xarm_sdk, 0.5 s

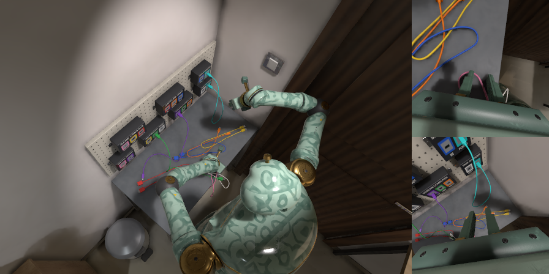R 479 -322 1154, 49 -9 -87, -17 -98 0, 23. L 355 -188 818, 8 -49 -87, -98 -18 1, 30. Base. Camera 103 288 2103, 29 -36 -89, -63 -77 11
right.set_servo_cartesian([478.8, -322.2, 1154.4, 179.9, -30.0, -9.9])
right.set_gripper_position(175)
left.set_servo_cartesian([355.1, -187.5, 817.7, 179.3, -30.0, -79.5])
left.set_gripper_position(230)
base.move(0.0, 0.0, 0.0)

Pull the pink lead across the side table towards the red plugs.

right.set_servo_cartesian([478.8, -322.3, 1154.3, 179.9, -30.0, -9.9])
left.set_servo_cartesian([354.9, -187.4, 850.1, 179.3, -29.9, -79.5])
base.move(0.1, 0.0, 0.0)
